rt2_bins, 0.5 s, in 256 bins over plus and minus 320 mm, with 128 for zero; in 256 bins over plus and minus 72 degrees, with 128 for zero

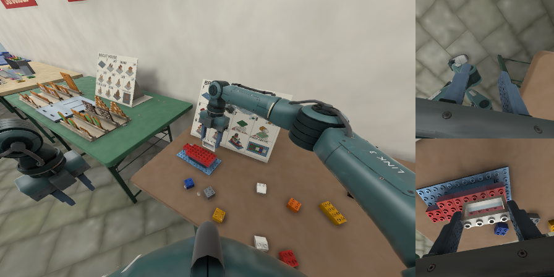R 551 -10 876, -19 15 -97, -61 -80 0, 63. L 318 366 882, 0 0 -100, 85 -52 0, 41. Base. Head 0 40. Camera 114 0 1259, 77 0 -64, 0 -100 0

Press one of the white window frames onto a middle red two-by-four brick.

0 131 135 123 128 128 129 133 128 128 128 128 128 128 161 128 128 128 128 128
